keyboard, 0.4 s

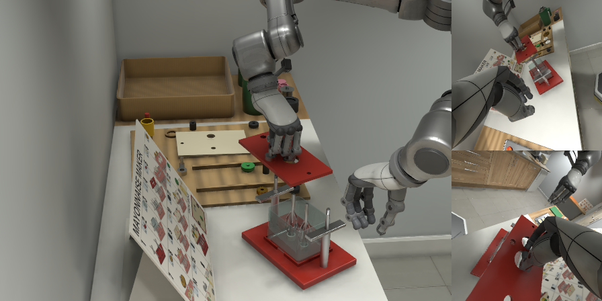R 121 710 1239, -2 100 0, 50 1 -86, 0, tips 18 42 122, 19 60 124, 7 48 68, -11 46 60. L 259 677 955, 0 100 -1, 60 -1 -80, 14, tips 16 -35 134, 25 -66 135, 6 -66 135, -11 -66 131. Base. Camera 925, 0 49 87, 100 0 0

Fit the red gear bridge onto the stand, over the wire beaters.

R> d29 f24 s45 q4 L> s1
